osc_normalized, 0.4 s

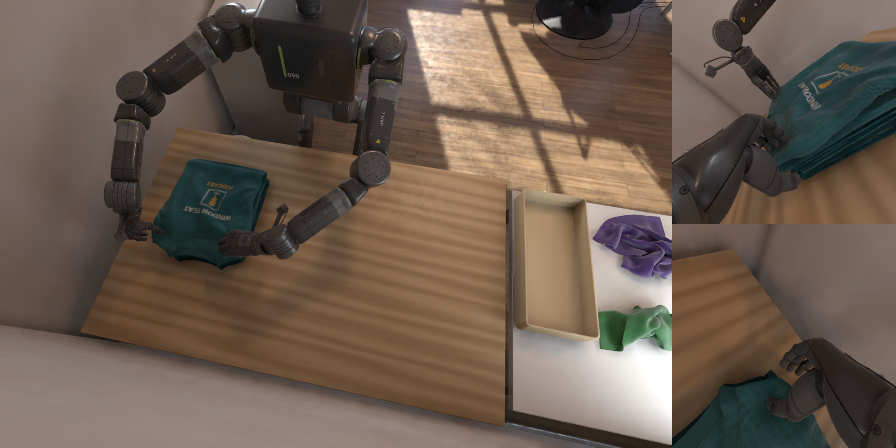R 594 -375 89, -11 30 -95, 33 -89 -32, 50, tips 15 14 124, 21 79 125, 4 79 125, -13 80 122, -28 82 109. L 564 -95 84, 2 -31 -95, -7 95 -31, 49, tips 15 -15 125, 21 -79 125, 4 -80 125, -13 -80 122, -27 -81 109. Base. Camera 840 287 1070, -39 -11 -92, -24 97 -1

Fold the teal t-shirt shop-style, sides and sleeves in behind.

[-0.002, 0.001, -0.073, -0.008, -0.002, 0.000, -0.04, 0.000, 0.000, 0.000, 0.000, 0.000, 0.000, 0.000, 0.000, 0.000, 0.000, 0.000, 0.000, 0.000, 0.000, 0.000, 0.003, -0.001, -0.063, 0.000, 0.000, 0.000, -0.03, 0.000, 0.000, 0.000, 0.000, 0.000, 0.000, 0.000, 0.000, 0.000, 0.000, 0.000, 0.000, 0.000, 0.000, 0.000, 0.000, 0.000, 0.000]
